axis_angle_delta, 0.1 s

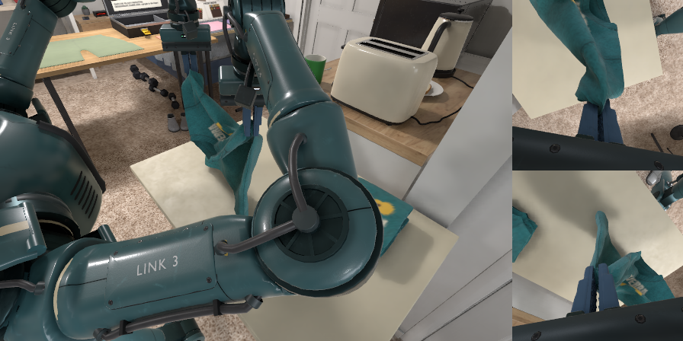R 428 -144 276, 10 14 -99, -82 58 0, 5. L 462 132 278, 1 0 -100, -82 57 -1, 3. Base. Camera 145 -469 553, 50 55 -67, 75 -66 3

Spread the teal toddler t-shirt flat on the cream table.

right position: -0.3 -0.1 3.3; rotation: -0.55 -0.67 0.50 0.1; gripper: 0.3
left position: -1.2 0.4 3.3; rotation: 0.45 0.86 0.26 0.4; gripper: 0.2
base: 0.0 0.0 0.0
